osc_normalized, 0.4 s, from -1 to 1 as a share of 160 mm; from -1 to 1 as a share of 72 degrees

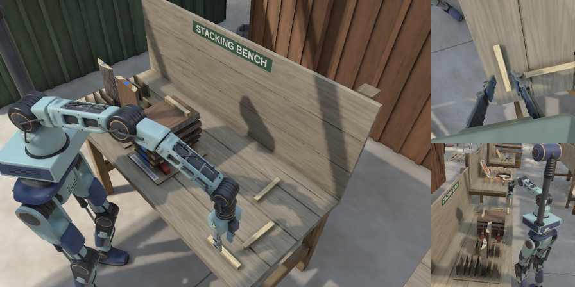R 692 -149 75, 1 1 -100, 62 78 1, 42. Base. Camera 750 -768 1144, -11 72 -69, 99 16 1

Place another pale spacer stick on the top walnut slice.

[0.003, 0.017, -0.243, -0.003, 0.000, 0.000, 0.39, 0.000, 0.000, 0.000]
